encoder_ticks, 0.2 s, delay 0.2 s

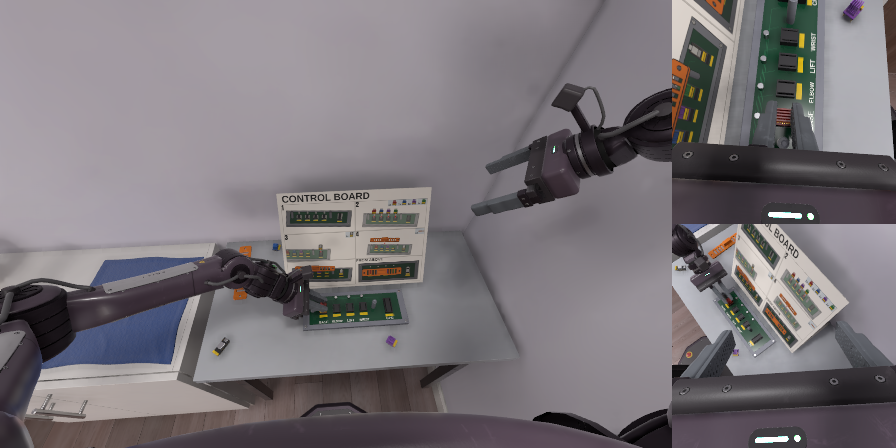R joints 152 -1 130 116 74 24 -57, 465 -298 431, 39 52 -76, 83 -56 4, 110. L joints 55 39 -93 89 -35 4 -141, 425 16 50, 0 -65 -76, -100 0 0, 15. Torso joints 841. Base. Camera 130 -4 748, 64 -4 -77, -6 -100 0
3777,2033,3531,3364,2889,2323,1403,110,2668,2496,986,3066,1647,2097,445,15,841,0,0,2048

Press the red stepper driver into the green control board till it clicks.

3777,2033,3532,3362,2889,2324,1406,110,2666,2492,982,3060,1648,2093,442,0,841,0,0,2048
